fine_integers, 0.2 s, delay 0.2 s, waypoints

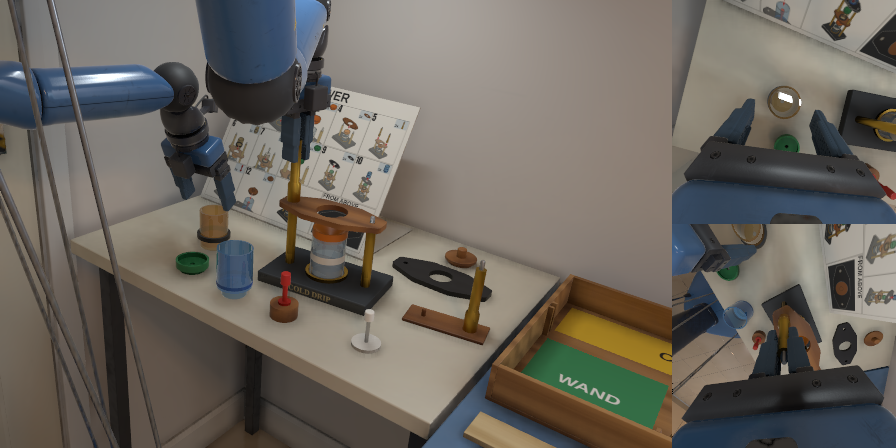R 505 18 218, 0 0 -100, 99 -13 0, 15. L 470 181 104, 38 6 -92, 16 -99 0, 78. Base. Camera -289 -592 540, 76 50 -40, 58 -81 8
50454,1758,21832,23566,20763,-33,1544,46955,18099,10413,-30416,-2472,-6115,7788,0,0,0

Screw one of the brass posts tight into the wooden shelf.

50538,1666,21861,29414,11035,-39,2545,47007,18078,10379,-30418,-2635,-6106,7788,-53,3,0
